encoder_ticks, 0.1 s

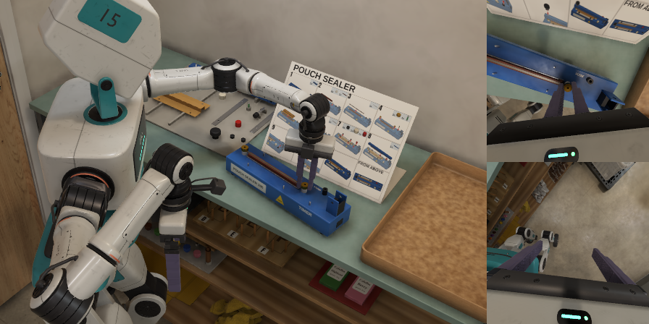R joints 162 78 -118 125 -53 115 -128, 261 -340 265, 0 0 -100, 0 -100 0, 128. L joints 92 16 -84 61 -92 96 -61, 579 110 90, 0 0 -100, 96 -28 0, 20. Torso joints 343. Base. Camera 362 -1222 1250, 2 77 -63, 100 0 3
3886,2932,703,3470,1449,3362,595,128,3090,2229,1089,2739,1007,3141,1352,20,343,0,0,2048

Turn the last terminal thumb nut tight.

3886,2932,703,3470,1449,3362,595,128,3091,2228,1087,2737,1008,3140,1067,14,343,0,0,2048
